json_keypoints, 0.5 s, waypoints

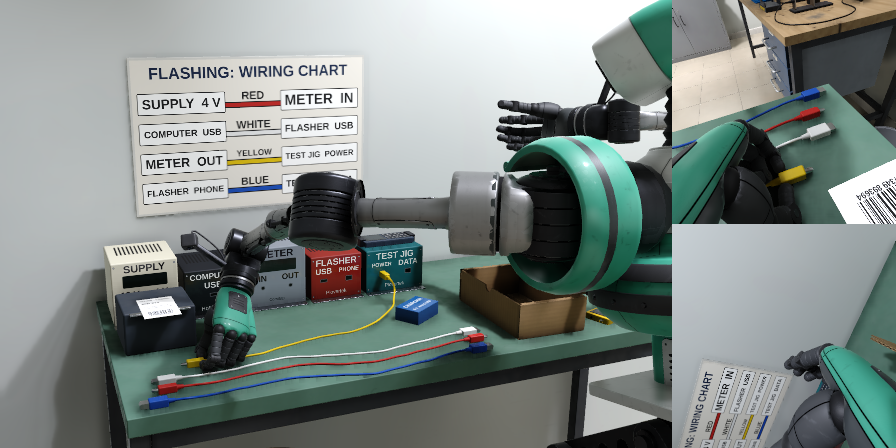R 502 5 377, 61 79 11, 75 -53 -39, 96, tips 15 -12 123, 21 106 124, 4 106 125, -13 107 122, -28 104 102. L 463 585 -3, 2 47 -88, 100 -3 0, 4, tips 18 -33 106, 18 -61 108, 7 -44 74, -10 -40 66, -21 -39 60. Base. Camera -684 803 527, 90 -36 -25, -37 -93 0
{"right": {"points": [429.3, -89.6, 363.9, 458.6, 35.4, 399.5, 546.1, -26.0, 354.5], "thumb": [14.9, -12.0, 123.1], "index": [21.1, 105.6, 124.2], "middle": [3.9, 106.3, 125.3], "ring": [-12.6, 106.7, 121.6], "little": [-28.1, 104.4, 102.2]}, "left": {"points": [461.4, 527.9, 102.4, 475.4, 584.3, -3.3, 451.3, 585.1, -3.4], "thumb": [17.7, -33.1, 106.4], "index": [18.0, -60.7, 107.9], "middle": [6.6, -43.8, 74.0], "ring": [-9.7, -40.1, 66.1], "little": [-21.0, -39.3, 59.7]}, "base": [0.0, 0.0, 0.000]}

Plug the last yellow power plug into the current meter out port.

{"right": {"points": [429.8, -89.1, 363.7, 459.2, 36.0, 399.3, 546.6, -25.6, 354.3]}, "left": {"points": [460.9, 528.6, 101.1, 472.7, 585.1, -4.6, 452.7, 585.7, -4.7], "thumb": [18.8, -45.6, 99.6], "index": [20.8, -45.4, 100.4], "middle": [6.6, -43.8, 71.0], "ring": [-9.7, -40.1, 63.1], "little": [-21.0, -39.3, 57.7]}}
